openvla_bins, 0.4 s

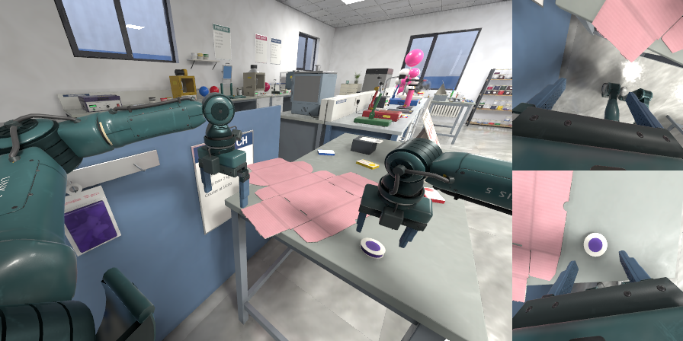R 290 146 444, 14 78 60, 83 23 -50, 76. L -79 60 484, 0 90 43, 84 24 -50, 110. Base. Head 33 26. Camera 1204, 0 -90 -43

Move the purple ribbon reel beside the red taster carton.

135 156 156 128 128 128 175 128 128 128 128 128 128 255 128 128 128 128 128
